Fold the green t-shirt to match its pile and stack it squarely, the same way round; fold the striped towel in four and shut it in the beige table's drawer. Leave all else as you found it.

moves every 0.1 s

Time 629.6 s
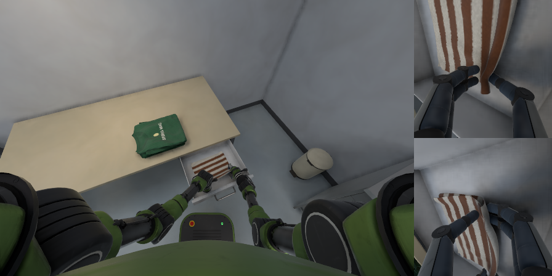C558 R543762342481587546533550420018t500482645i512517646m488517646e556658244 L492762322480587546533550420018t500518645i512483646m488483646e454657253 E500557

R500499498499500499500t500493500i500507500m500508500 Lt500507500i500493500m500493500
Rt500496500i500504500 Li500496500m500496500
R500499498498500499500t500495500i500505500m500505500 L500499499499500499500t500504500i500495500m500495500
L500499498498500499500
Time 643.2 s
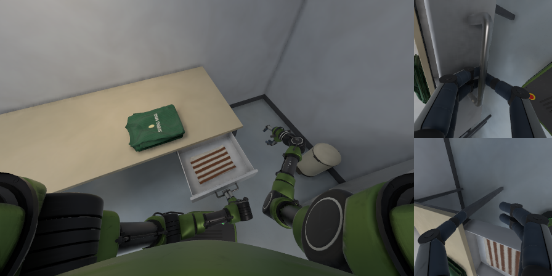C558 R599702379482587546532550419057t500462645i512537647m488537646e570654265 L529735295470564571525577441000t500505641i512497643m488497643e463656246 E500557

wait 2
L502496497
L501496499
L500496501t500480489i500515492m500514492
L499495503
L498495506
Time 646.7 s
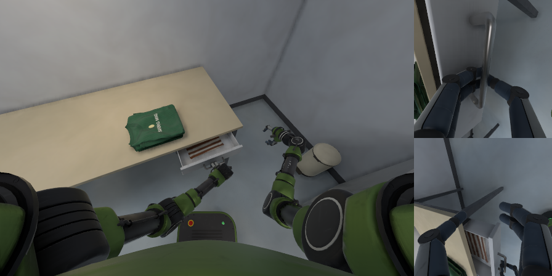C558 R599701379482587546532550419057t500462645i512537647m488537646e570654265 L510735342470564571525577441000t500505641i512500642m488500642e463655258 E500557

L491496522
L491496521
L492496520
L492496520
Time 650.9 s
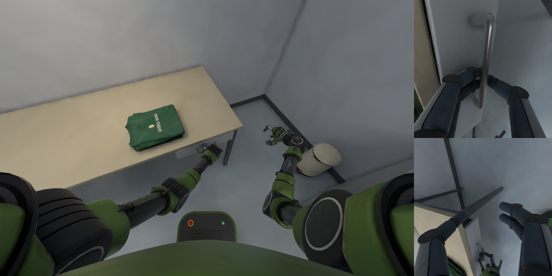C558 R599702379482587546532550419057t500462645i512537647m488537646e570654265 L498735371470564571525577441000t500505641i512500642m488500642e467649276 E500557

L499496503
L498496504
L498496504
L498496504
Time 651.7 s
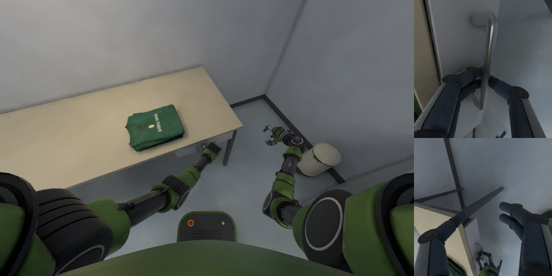C558 R599701379482587546532550419057t500462645i512537647m488537646e570654265 L497735374470564571525577441000t500505641i512500642m488500642e468647278 E500557

L498497504
hold
hold
Lt500479488
L499499499500500500500
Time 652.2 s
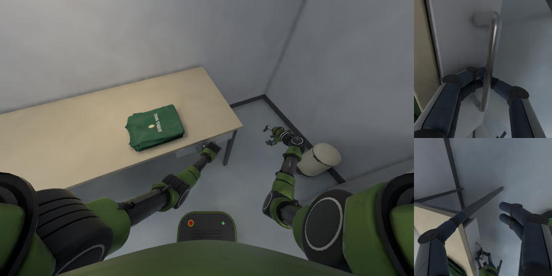C558 R599701379482587546532550419057t500462645i512537647m488537646e570654265 L497735375470564571525577441000t500504641i512500642m488500642e468647279 E500557

Lt500480488
Li500512493
Lt500481488m500511493
Li500511493
Lt500483489i500510494m500510494
L500498497t500491494i500503498m500503498
L501497496t500507502i500490503m500490503
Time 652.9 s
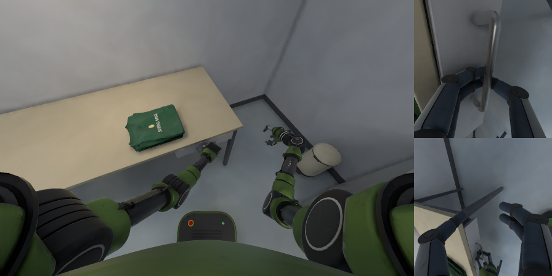C558 R599702379482587546532550419057t500462645i512537647m488537646e570654265 L497735374470563571525577442000t500504641i512499643m488499642e468647279 E500557

L501497495t500515504i500483504m500483504
L501498493t500517504i500482504m500482504
L501499492t500515504
L501499493t500509501i500491501m500491501
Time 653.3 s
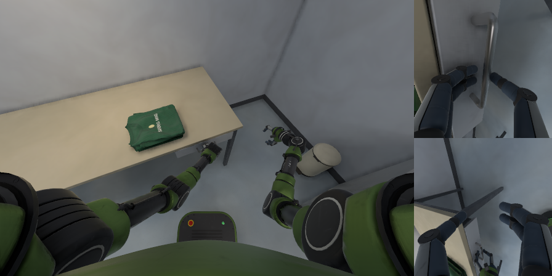C558 R599701379482587546532550419057t500462645i512537647m488537646e570654265 L497734373470564571525577441023t500522645i512482647m488481646e468648278 E500557

L501498495t500503500
L501498495t500503500i500495500m500495500
L500498495t500501500m500497500
L501498494t500504500i500496500m500496500
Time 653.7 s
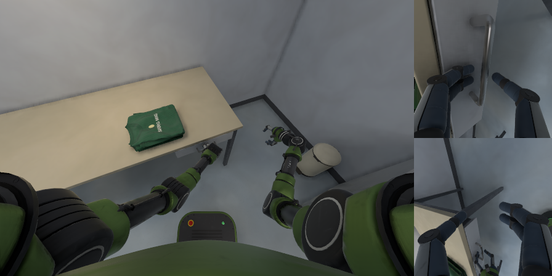C558 R599702379482587546532550419057t500462645i512537647m488537646e570654265 L498734372470564571525577441032t500525645i512476647m488476647e467648276 E500557

L501498494
L501498494i500497500m500497500
L501498494i500499500m500499500
L501498494
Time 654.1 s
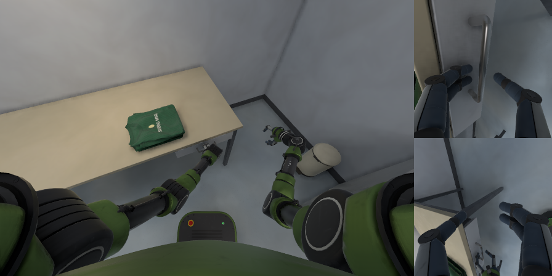C558 R599701379482587546532550419057t500462645i512537647m488537646e570654265 L499734370470564571525577441037t500528645i512473647m488473647e467649275 E500557

L502497494
L502497494
L503494492
L504491490
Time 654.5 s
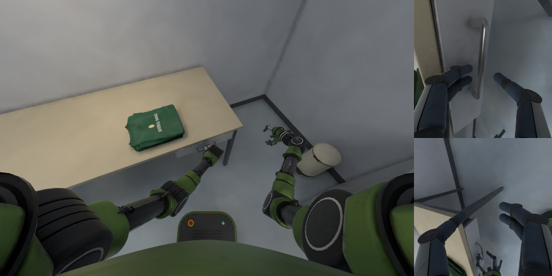C558 R599701379482587546532550419057t500462645i512537647m488537646e570654265 L500732368470564571525577441037t500528645i512473647m488473647e467650273 E500557

L505488487
L506486485
L506485483
L505484481
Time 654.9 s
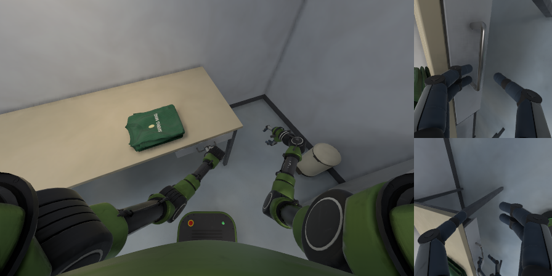C558 R599701379482587546532550419057t500462645i512537647m488537646e570654265 L502728363470564571525577441037t500528645i512473647m488473647e465652269 E500557

L503483480
L501483478
L499482477
L497482475t500502501i500497500m500497500
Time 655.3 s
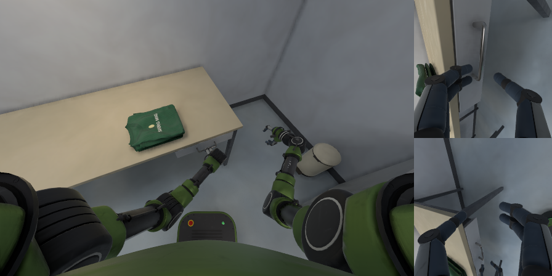C558 R599701379482587546532550419057t500462645i512537647m488537646e570654265 L502723356471564571525577441037t500528645i512473647m488473647e462654262 E500557

L495481474
L493481474t500505500i500495500m500495500
L492480474
L492480474t500505500i500496500m500496500
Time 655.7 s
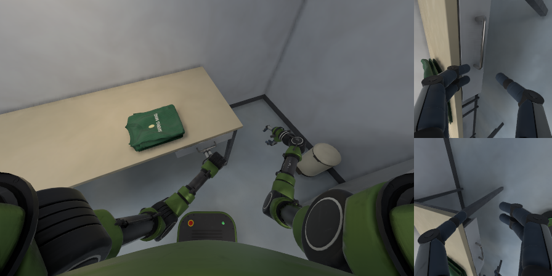C558 R599701379482587546532550419057t500462645i512537647m488537646e570654266 L501716348471564571525577441046t500532645i512469647m488469647e456656255 E500557

L492480474t500504500i500496500m500496500
L491479475t500505500i500495500m500495500
L491479476
L492479476t500505500i500495500m500495500
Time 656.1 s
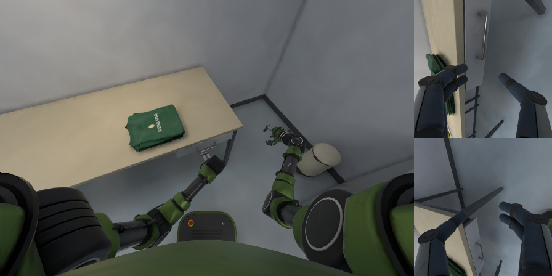C558 R599701379482587546532550419057t500462645i512537647m488537646e570654266 L498710340471564571525577441056t500537646i512464647m488464647e451658248 E500557

L492481477t500504500i500496500m500496500
L492481478t500505500i500495500m500495500
L492482480t500504500i500495500m500495500
L492483481t500505500i500495500m500495500
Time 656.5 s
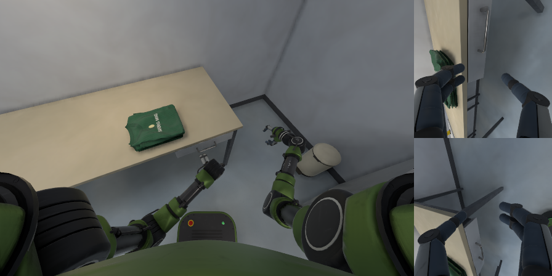C558 R599701379482587546532550419057t500462645i512537647m488537646e570654266 L496703333471564571525577441066t500542646i512459647m488459647e447658243 E500557

L493484483t500504500i500495500m500495500
L494485484t500505500i500495500m500495500
L495486486t500504500i500496500m500496500
L495489488m500497500
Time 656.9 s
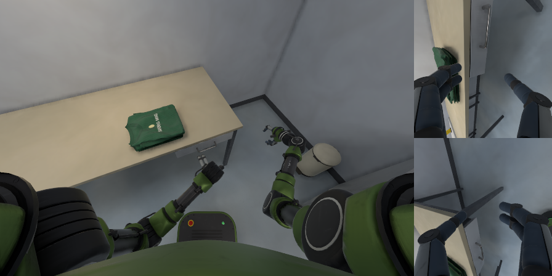C558 R599701379482587546532550419057t500462645i512537647m488537646e570654266 L494699328471564571525577441077t500548646i512454647m488454647e443658240 E500557

L496493492
hold
hold
hold
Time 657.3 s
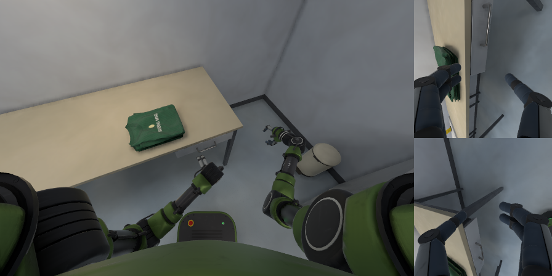C558 R599701379482587546532550419057t500462645i512537647m488537646e570654266 L494697327470564571525577441078t500548646i512453647m488453647e442658239 E500557

hold
hold
hold
hold
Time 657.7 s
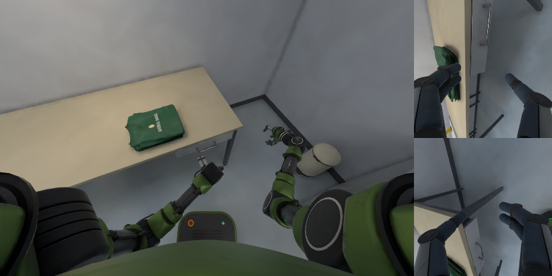C558 R599701379482587546532550419057t500462645i512537647m488537646e570654266 L494697327470564571525577441078t500548646i512453647m488453647e442658239 E500557

hold
hold
hold
hold
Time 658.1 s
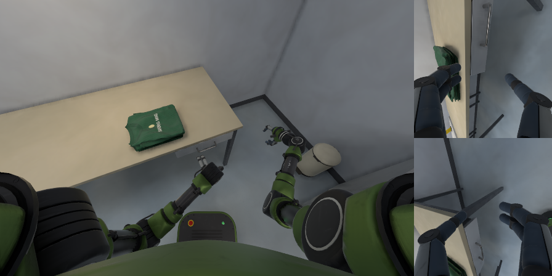C558 R599701379482587546532550419057t500462645i512537647m488537646e570654266 L494697327470564571525577441078t500548646i512453647m488453647e442658239 E500557

done
